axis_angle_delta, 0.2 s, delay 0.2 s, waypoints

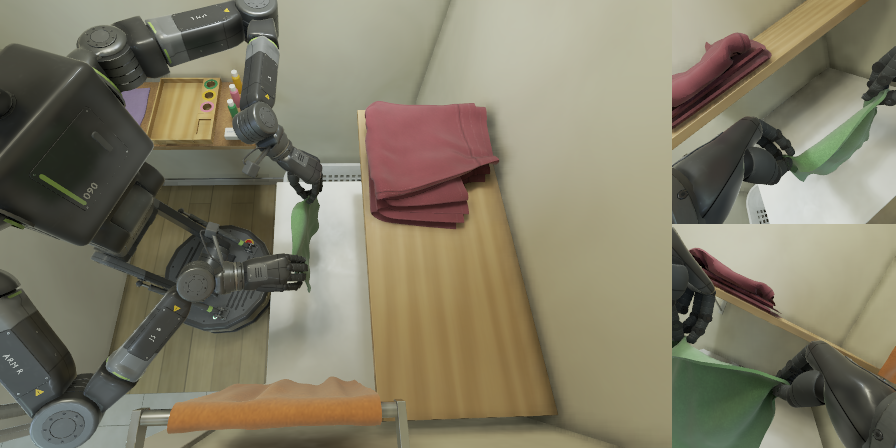R 495 -16 277, 46 41 -79, 78 23 58, 0, tips 17 39 126, 23 51 126, 4 49 126, -13 47 122, -28 49 109. L 446 157 277, 3 -17 -98, -99 -13 0, 0, tips 15 -45 123, 26 -58 126, 5 -46 121, -10 -43 56, -22 -42 51. Base. Camera 617 -182 987, -10 38 -92, 95 31 3

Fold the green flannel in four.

right position: 0.0 0.0 0.0; rotation: 0.39 0.56 -0.73 0.7; thumb: 0.2 3.3 -1.6; index: -0.4 -1.8 -0.8; middle: 0.1 -1.0 -0.6; ring: 0.0 0.0 0.0; little: 0.0 0.0 0.0
left position: 0.0 0.0 0.0; thumb: 0.3 -1.9 -0.9; index: -0.4 1.5 -0.6; middle: 0.0 0.2 -0.1; ring: 0.0 0.0 0.0; little: 0.0 0.0 0.0
base: 0.1 0.0 0.0
